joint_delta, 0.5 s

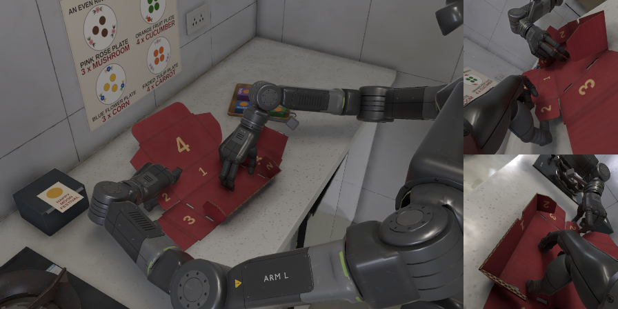R joints 58 28 -56 86 80 -72 -39, 495 -53 16, 1 0 -100, 12 99 0, 66, tips 17 5 124, 24 88 125, 7 84 124, -10 40 65, -22 39 58. L joints 59 25 -46 51 114 -69 -100, 607 110 27, 27 -46 -85, 13 89 -44, 32, tips 15 -14 107, 16 -78 107, 6 -44 74, -10 -40 66, -21 -39 60. Torso joints 276. Base. Camera 14 676 777, 45 -65 -62, -82 -57 0

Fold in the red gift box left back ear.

R491498490490490504493498t498503500i500499501m500502501r500500500l500500500 L447560487721458646755498t500499500m500500500r500500500l500500499 B500500499
